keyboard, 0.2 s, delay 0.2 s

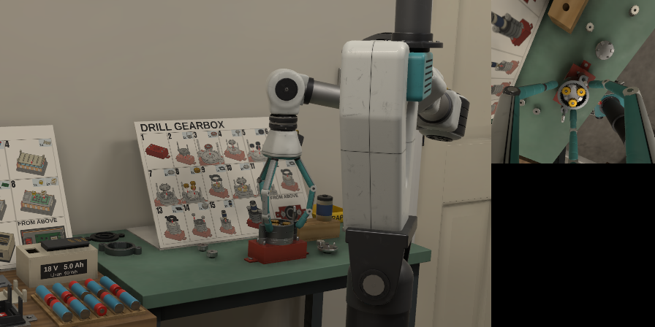R 87 423 1656, 0 100 0, 53 0 -85, 73, tips 0 -43 199, 37 22 199, -37 22 199. Base. Camera 500, 1 18 98, 100 -4 0

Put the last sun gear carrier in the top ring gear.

> d6 r18 w3 q1
